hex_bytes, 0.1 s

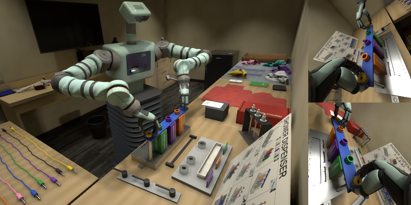R -43 387 593, -2 100 0, 100 2 0, 21, tips 13 22 104, 20 55 106, 5 57 105. L 129 386 838, 0 100 1, -8 -1 100, 21, tips 12 -23 104, 20 -57 106, 6 -57 105. Base. Camera 544, -2 40 92, 100 6 0

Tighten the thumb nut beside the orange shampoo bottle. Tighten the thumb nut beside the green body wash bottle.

8067FF80180380BA83ECA8008008007FE7F17FA8008008007FC8058047FC809A87EB1800800800800800800800800800800800800
